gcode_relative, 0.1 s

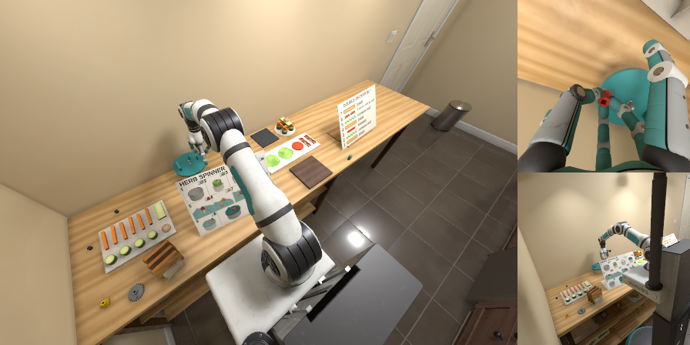R 761 -28 1019, 0 -1 -100, 55 84 -1, 15, tips 0 -15 147, 89 -29 145, 9 13 147, -10 13 147, -89 -29 145. Base. Camera 5 142 1740, 50 -36 -79, -59 -81 0

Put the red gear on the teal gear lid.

G91 G1 X9.5 Y21.3 Z0.8 A-0.1 B0.1 C-1.1 S0.8
